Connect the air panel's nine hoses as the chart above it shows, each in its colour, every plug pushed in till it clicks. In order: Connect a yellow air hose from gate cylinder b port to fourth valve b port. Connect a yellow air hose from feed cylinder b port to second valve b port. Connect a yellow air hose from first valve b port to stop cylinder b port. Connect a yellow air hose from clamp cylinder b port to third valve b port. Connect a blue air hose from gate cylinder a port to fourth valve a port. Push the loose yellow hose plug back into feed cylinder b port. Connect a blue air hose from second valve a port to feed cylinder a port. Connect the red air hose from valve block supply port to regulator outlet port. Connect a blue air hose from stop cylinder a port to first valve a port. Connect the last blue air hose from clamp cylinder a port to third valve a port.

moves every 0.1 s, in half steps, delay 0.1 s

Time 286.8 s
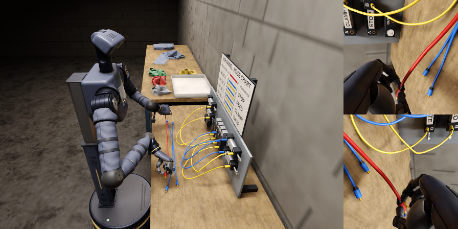C533 R498713435498567426600500498002t518535606i518559608m506545562r490543555l478542550e443680400 L493713586496569573400496498003t518466606i518441608m507455562r490456556l478458551e429688616

R540446557467484500500i502489494e507572595 L537446496524512516500e550510466
R539452558467480500500t501514492i502487492e521546579 L537450496524516516500e529516460
R544454567473474498500t502516491i503485491e524536572 L540456496523520514500t501489494i502511493e522516463
R549456575480470498500t501515491i503486491e514534576 L546458497524522511500t502487493i503513491e520512471
R548460581488468500500t501511494i502489494e504534578 L548462498521524508500t502485492i504515490e511510476
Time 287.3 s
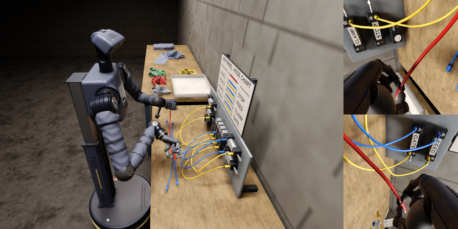C533 R511698451514545412599501516002t518535606i518559608m506545562r490543555l478542550e447694422 L504698585498551586402481509003t518466606i518441608m507455562r490456556l478458551e438691607

R549462585494466501500t501514492i503487492e508524570 L548466501518528506500t502482490i504517488e506506482
R548468588498464501500t501516491i503485491 L547474499512530504500t502480488i504519487e506498501
R548474588498462501500t502518489i504483489 L548478501508532502500t502478486i505521485
R548482588499462503500t502520487i504481487 L548484501504532500500
R546486589499462503500t503522485i504479485 L546490502502534499500t502477485i505522484
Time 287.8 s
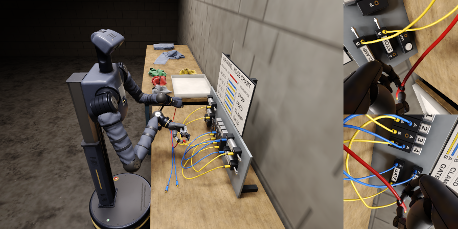C533 R525689474540541418589504546002t517535606i518559608m506545562r490543555l478542550e455696437 L518690585520540590409474532003t518466606i519442608m507455562r490456556l478458551e441689608

R543490588499460503500 L546496502500534500500
R542494587501460502500 L546500502500534500500
R543500584501460502500 L546508502500534500500
R544504581499462503500 L544514503498534501500
R542510578499462503500 L544518503498536501500
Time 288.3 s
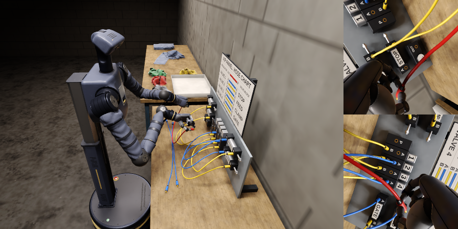C533 R538687499565541437567506574002t517535606i519559608m506545562r490543555l478542550e464693444 L532690585546539580423474558002t518466607i518442608m507455562r490456556l478458551e440683618

R541514576499460503500 L544522503500536500500
R538518573499460503500 L543526501500534500500
R540522567501460502500e533476496 L544532499498534501500
R539528563501460502500 L543540497498536501500
R540532557500462504500 L543548497497536502500
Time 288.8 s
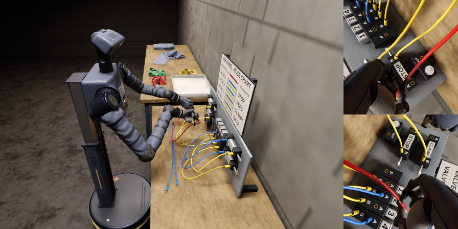C533 R549690519583541462538509592002t516535606i519559608m506545562r490543555l478542550e472687446 L544697584568539561445473579002t518466607i518442608m507455562r490456556l478458551e439676625

R538536554502464511500 L541552498492534505500
R536538546503468517500 L538554497487534510500
R530536533505474523500 L533550496482530516500
R525530522504480526500 L527542495478524518500
R520524513502484522500 L520534497478520518500
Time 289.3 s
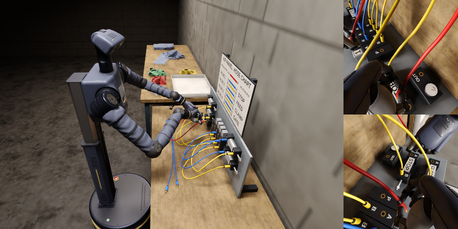C533 R559700533584552486510510599001t516536606i519559608m506545562r490543555l478542550e481679447 L555711582579551535472479594002t518466607i518442608m507455562r490456556l478458551e447666630

R516522511502488518500 L515530498481516519500
R513520509502490518500 L514528500484512520500
R513520509502490518500t505518488i504481486 L515530498484512520500e536480489
R514524508500490519500t505515491i503484489 L516532495483512518500t501479486i504520486e526512477
R519528507500492519500t504511494i502487492m500501499 L517538489485510517500t501481488i504518488
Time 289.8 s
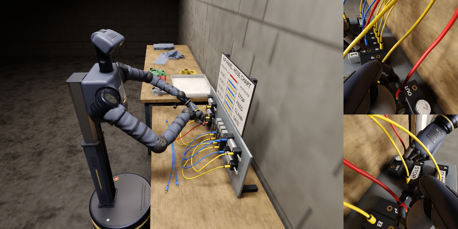C533 R563706536575566495497510599002t516535606i518559608m506545562r490543555l478542550e487673449 L560720581572567515487491599002t518466607i518442608m507455562r490456556l478458551e456659629

R520534506499496517500t503510495i502489493 L520550487486508516500t500486492i503514491m500499499r500500499l500499499
R520540506500498514500t502509495i502490494 L522558486489504512500t500489494i502511493
R517536504499498510500m500499501 L515552486493502507500
R510524501500500504500t501510495 L510534489l501501501
L504516495
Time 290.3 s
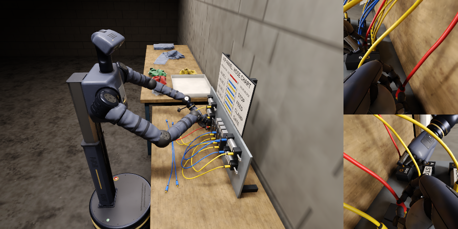C533 R567716538566575497493511599002t518534606i518559608m506545562r490543555l478542550e490670455 L564733578565576504493501600003t517466606i519442608m507454562r490457555l478457550e462668617

hold
hold
R500500500
R503502501
R509504499500498500500 L506496501500496500500
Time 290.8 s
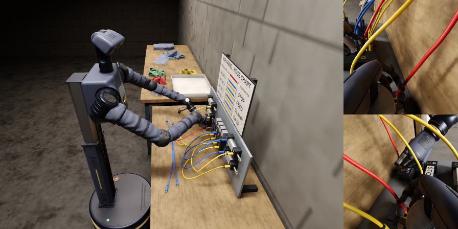C533 R568716538566575497493510599002t518535606i518559608m506545562r490543555l478542550e490670455 L565734577565575505493500600003t517466606i520442608m507454562r490457555l478458551e462669616

R513504499 L507494503500494500500
R512502500 L506496501
R508500502
R507500500 L504500500
R507500500 L507500500
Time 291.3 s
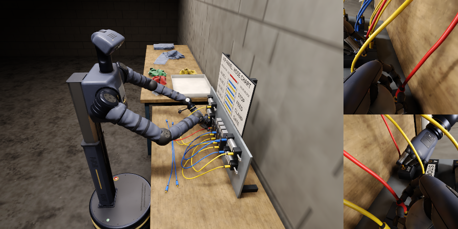C533 R570717538566575498492510599002t518535606i518559608m506545562r490543555l478542550e491669457 L566734578565575506490500600003t517466606i520442608m507454562r490457555l478458551e463668616

R509500499 L507498500
R509498499499500503500 L507498500
R507496500500502512500 L507500500
R507494500499502517500t501511494i502490494 L507500500499500503500
R507492500498502520500t501513493i503487493 L509498499500500507500
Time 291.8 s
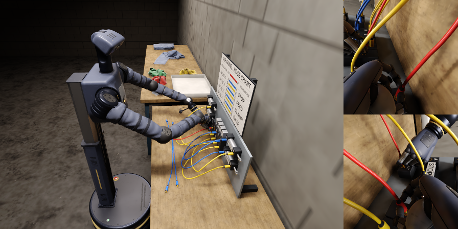C533 R572717538562578497492510599002t518534606i518559607m506545562r490543555l478542550e492666460 L568734578565576506490500600003t517466606i520442608m507454562r490457555l478458551e465668614

R506494499497502518500t501516491i503485491 L510496501499500510500t502489495m500501501r500500501
R504496500t501518489i502483489 Li501512492
R504498500500500504500t502520488i501483488 Lt503486493i502515490
Rt503522486i503480486 Lt503483491i503517489
Lt503480488i504518487
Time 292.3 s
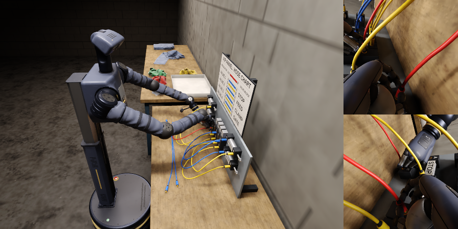C533 R572716538555584496491510599002t518534606i519558608m506545562r490543555l478542550e494663463 L569733578561579506490500600003t518466607i518442608m507455562r490457556l478458551e467667613

Li505519486
Lt503477486i505521485
Lt503476485i505522484
hold
hold
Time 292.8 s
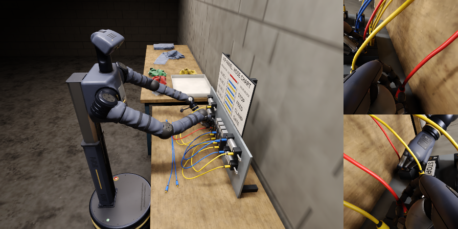C533 R572716538555584496491510599002t518534607i518558608m506545562r490543555l478542550e494663463 L569733578561579506491500600002t518466607i518442608m507455562r490457556l478458551e467667613

R512500497501500490500 L510500505501500494500
R520500497501500478500 L518500506503500489500
R526498496502500473500 L523500507502498485500
R526498493503498475500 L524500508500498486500
R524498492501498483500 L522500510501498490500
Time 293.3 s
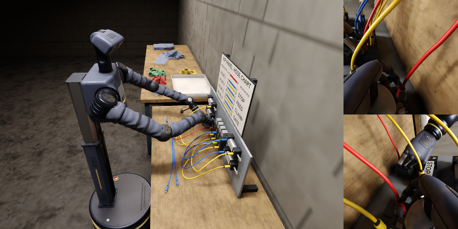C533 R574716539568573499491510599001t522535606i518558607m506545562r490543555l478542550e492667460 L571733578568573506491500600002t519466607i519442608m507455562r490457556l478458551e466669611

hold
Rt498522486
hold
hold
hold
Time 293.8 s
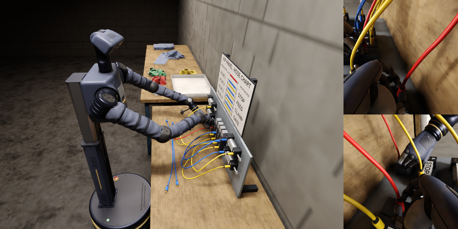C533 R575715538570571499491510599001t522535606i518558607m506545562r490543555l478542550e492667459 L571733578569572506491500600002t519466607i519442608m507455562r490457556l478458551e466670611

hold
Rt497521486i505480485
hold
Rt499519488i504481487 Lt501479487i504520486
R505502497t498509495i502491495 L506502506t500490495i502510495
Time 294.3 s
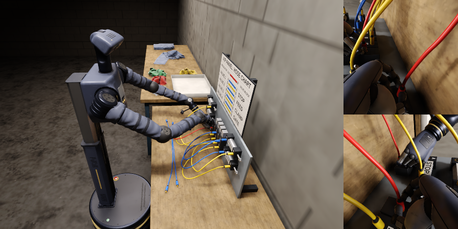C533 R575715538570571499491510599001t522536606i518558608m506545562r490543555l478542550e492667459 L571733578569572506491500600002t519466607i519442608m507455562r490457556l478458551e466670611

R492504498t500499500i500499500 L493506504t500501500i500500501
R477506498t500498500i499501500 L479508501t500502500i500498500e482496523
R466504498 L467508500i499498500
R468500499 L471502499
Li500499500m500500502r500501501l500501501
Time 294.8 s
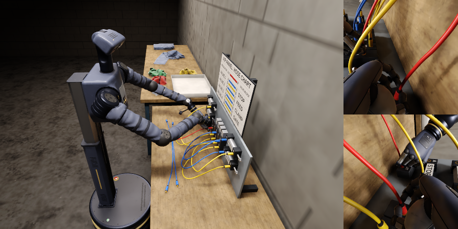C533 R570716538570571498492510599004t522533606i518560608m506545562r490543555l478542550e489670455 L567734578569572507490500600005t519468607i518440608m507455562r490457556l478458551e462669616

Rt498500500i500501500m500499505r500498504l500498503 Lt499499500i500499500m500501506r500500503
Rt497500500m500499506l501497504 Lm500502507r500501505l500502505
Rm500501507r500498507l500498504 Lm500501507r500503505l501501504
Rt498500501m500500506r500499504 Lt499500499m500500506r500502506l501502504
Rm500500502l501499505 Ll501500504
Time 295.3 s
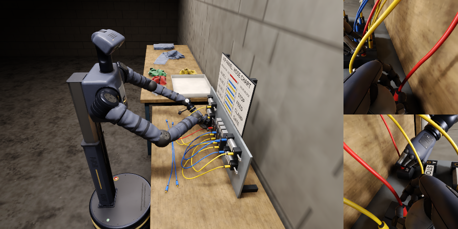C533 R569716538570571498492510599004t519533606i518561608m506544570r490540562l478540555e489670455 L567734578569572507490500600004t518467607i518439608m507457572r490460562l479461556e462669616

R498498501t499500500m500500502r500500502 L497498499l500500504
R498500501m500500502r500500502 Lr500500502l500500502
Rm500499503r500500502 Ll500500501
Rm500500502r500500502l500500501 Lm500500501
Rr500500502 L500498500
Rt500504500i501495500m500500501 Lt500495500i500506499
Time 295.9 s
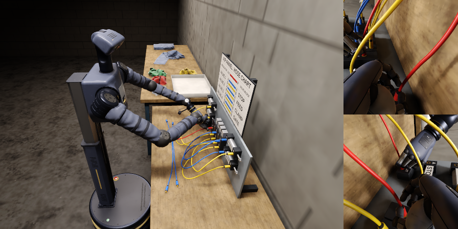C533 R569716538570571498492510599004t518533606i518561608m506544574r490540565l479539559e489670455 L566734578569572507490500600004t518467606i518439608m507457574r490460566l479461559e461669616

R502500499 L504498500
R504500500i501495500 L507500500
Rt499498500i500495500 Li500499500
R506500501t500499499i500498499 L506500501t500502499i501502499
R512500500t501510494i502490493m500500498r500500498l500501498 L509500504t501493495i502511494m500500498r500500498l500500499
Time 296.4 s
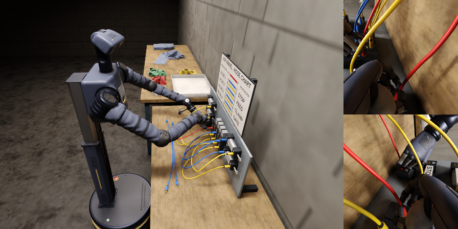C533 R569716538570571499492510599000t518534606i519555608m506543574r490540566l479539560e489670455 L567734578569572507490500600000t518463606i519442608m507457574r490460566l479461559e462669615

R515500498t502520488i504483487m500500497r500500497l501500497 L514500503t502485490i504519488m500500497r500500497l501500497
R520500497t502523486i504479484m500500497l501500497 L518500506t503479487i505521485m500500497
R524500497m500500497r500500497l501500497 L521498508i505521485m500500497r500500497l501499497
Rt502521487m500500497r500500497 L521498508t502479487m500500497r500500497l501500498
R520496497t502520488i504481486m500500497l500500498 Lm500500497l500500498
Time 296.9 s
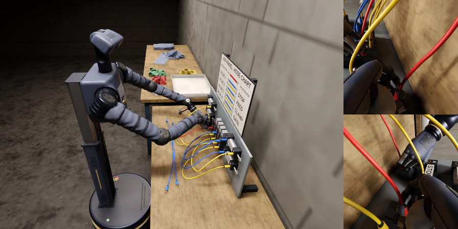C533 R571717538570572499491511599000t519538604i519553606m507543570r490540561l479539555e490669457 L568735578569572506491500600000t519461603i519445606m507457570r490460561l479460556e464670613

Rm500500497r500500497l500500498 Li504520487m500500497r500500497l500500498
Lm500500497l500500498
Rm500500497r500501497l500501498 Lm500500497r500499497l500499498
Lm500500497l500499498
R513496499t502518489i504482488 L512496504t501483490i503518488
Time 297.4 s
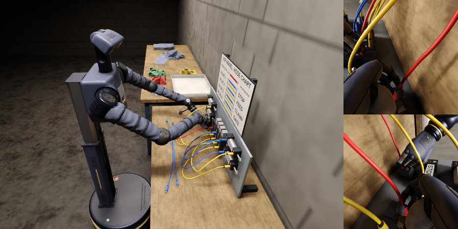C533 R571717538570572499491511599000t519538604i519554606m507544566r491541558l479540553e490669457 L568735578569572506491500600000t519461603i519445606m507456565r491459558l479460552e464670613

R504498500t500509496i501492494m500500503r500499502l500500502 L506498501500500500500t500492497i501509495m500500503r500501502l500500502
R494492501t499497501i499505500m500500506r500499504l500499504 L494492499t499504503i499496500m500500506r499501504l501501506
R482478502t499491503i499511501m500500508r499500508l500499507 L486476500t499509503i499490501m499499507r499501508l500501505
R468460501t499490504i498511501r499501505e504496472 L471458499t499511503i499490501m499500505
R451444500t499492502i499508501m500500502r500501503e501496464 L453444496m500501503r500499503l500500502
